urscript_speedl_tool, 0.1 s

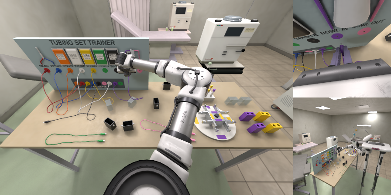R -128 417 663, -3 74 67, 100 0 5, 11. Base. Head 0 45. Camera 628, 0 71 71, 100 0 0

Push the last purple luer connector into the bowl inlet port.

speedl(in_tool([0.011, -0.025, 0.023, -0.10, 0.04, 0.11]), a=5)
rq_move(255)
set_base([0.000, 0.000, 0.00])
set_head([0.00, 0.00])
